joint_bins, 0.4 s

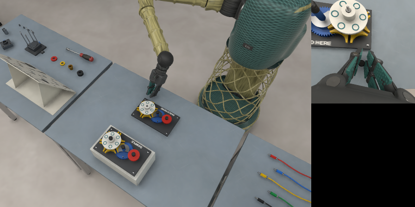R joints 102 60 68 120 64 67 73, 733 -282 42, 44 -4 -90, -10 -100 0, 16. Torso joints 563. Camera 1325 259 1173, -41 -35 -84, -65 76 0

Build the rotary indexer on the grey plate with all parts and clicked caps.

139 109 135 104 154 128 104 1 128
